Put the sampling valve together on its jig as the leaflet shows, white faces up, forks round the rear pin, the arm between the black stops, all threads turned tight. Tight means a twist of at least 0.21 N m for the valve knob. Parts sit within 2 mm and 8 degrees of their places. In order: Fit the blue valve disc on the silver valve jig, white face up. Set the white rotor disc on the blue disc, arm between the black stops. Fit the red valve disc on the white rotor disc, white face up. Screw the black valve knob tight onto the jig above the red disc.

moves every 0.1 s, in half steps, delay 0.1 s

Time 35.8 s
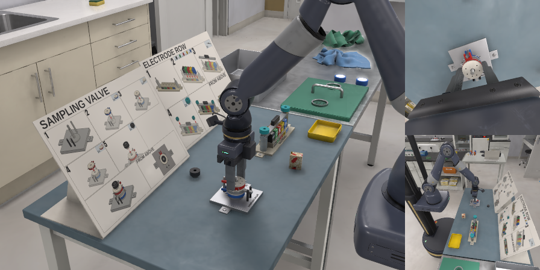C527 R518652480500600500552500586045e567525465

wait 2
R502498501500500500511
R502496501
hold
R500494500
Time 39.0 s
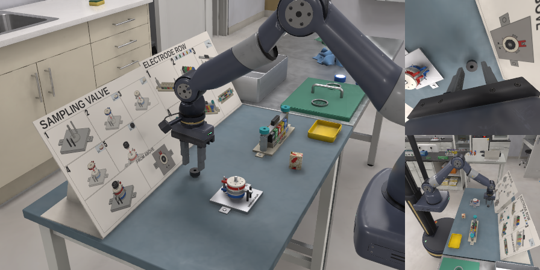C527 R491654507500600500420500560042e552543479

R504526500
R503522499
R502512501
hold
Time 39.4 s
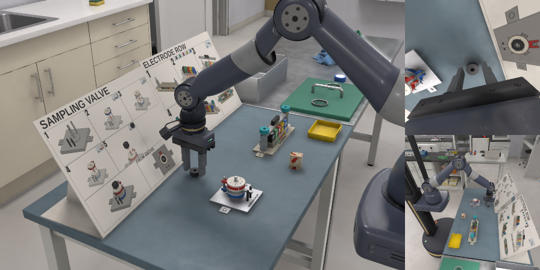C527 R491659507501600500420500560042e551546480

R502500501
R502500501499500502474
hold
R503498499
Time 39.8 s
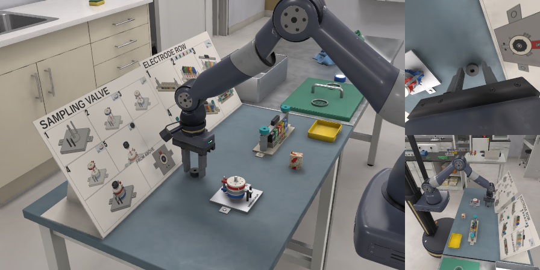C527 R491660507500600500420500560041e550546480

hold
hold
hold
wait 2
R502488501
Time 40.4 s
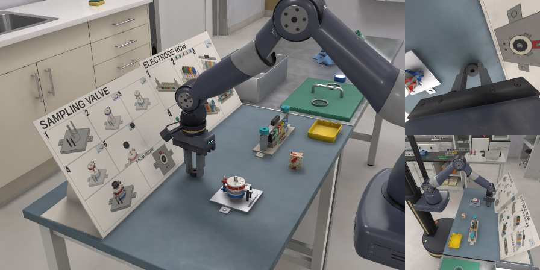C527 R491660507500600500420500560028e550546480

R502472501
R502446501
R503426499
R505416498500496500500
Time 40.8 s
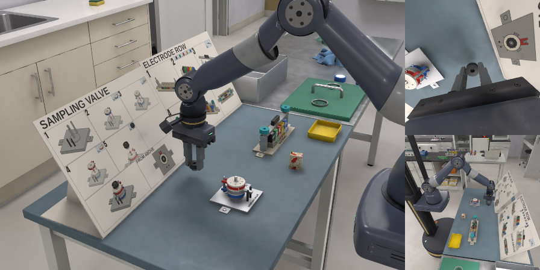C527 R491652507500600500420500560028e552543479

R509424493499486497500
R523448479498462499500
R538474463500436500500
R551490451500414500500
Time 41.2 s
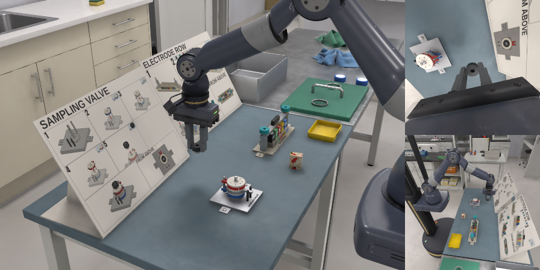C527 R495639504500600500410500543028e559535476

R560496444500398500500
R563498441498392499500
R563498441498392499500
R560498444497396501500
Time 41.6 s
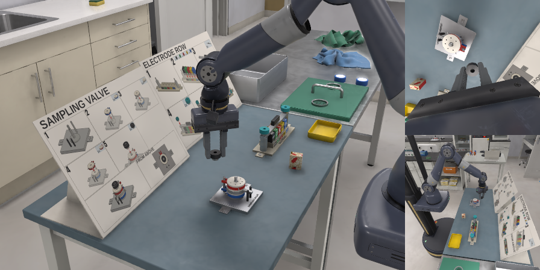C527 R507638491501600500405501469028e566526469

R554500448497404501500
R541506460500430500500
R527510474500456500500
R514510490498478499500
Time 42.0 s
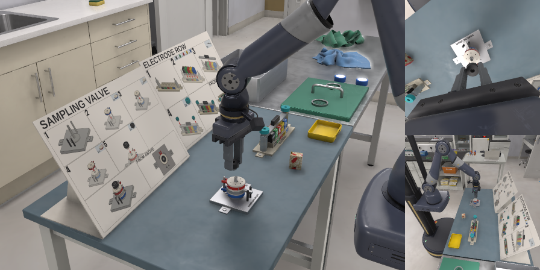C527 R517639481500600500440500420028e573520464

R505508498
R502506501
hold
R502502501
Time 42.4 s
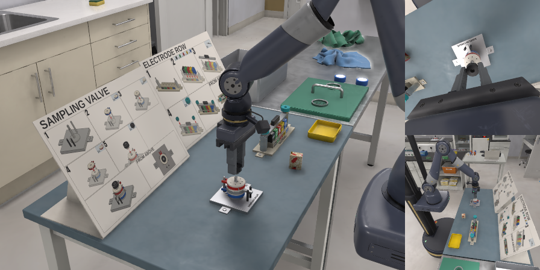C527 R518641480500600500445500417028e573520463

hold
hold
hold
R502500501502500501500
R503504499
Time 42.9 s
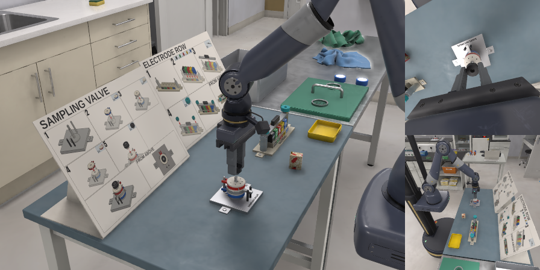C527 R518641480500600500445500417028e573520463

R503508497
R503510499
R502510501
R502508501499500502500
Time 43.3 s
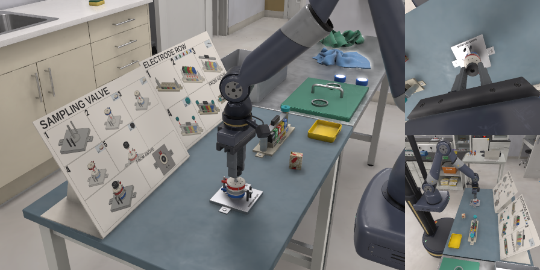C527 R518643480500600500445501417028e572521463

R502508501
R502510501
R502508501
R502506501
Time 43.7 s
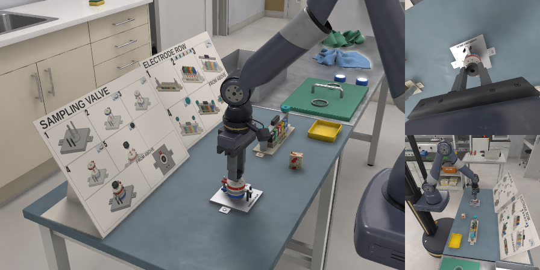C527 R518646480500600500445500417028e571522464

hold
hold
R502502501500528500500
R502502501500562500500
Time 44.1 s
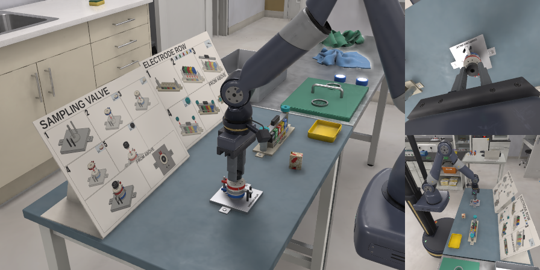C527 R518646480500600500443500418028e570522464

R502502501500590500500
R502502501500608500500
R502502501500616500500
R502502501500616500500
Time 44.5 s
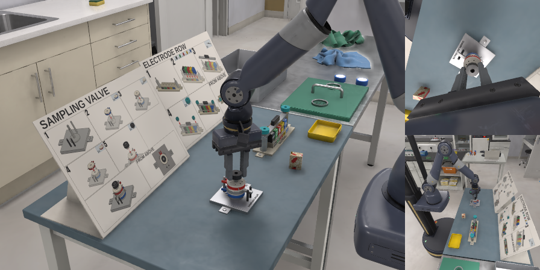C527 R518646480500600500407500464028e570522464

R502502501500620500500
R502502501500618500500
R502502501500618500500
R502502501500618500500
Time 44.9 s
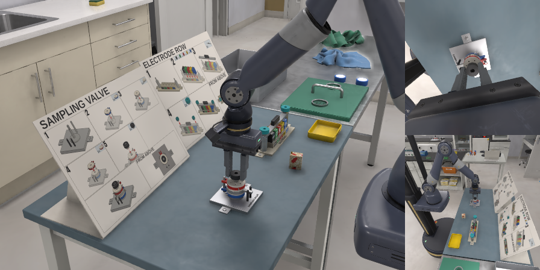C527 R518646480500600500418500557028e570522464

R502502501500616500500
R502502501500618500500
R502502501500618500500
R502502501500618500500
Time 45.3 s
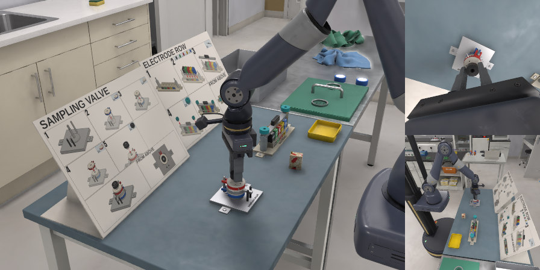C527 R518646480500600500490500600028e570522464

R502502501500620500500
R502502501500618500500
R502502501500618500500
R502502501500616500500
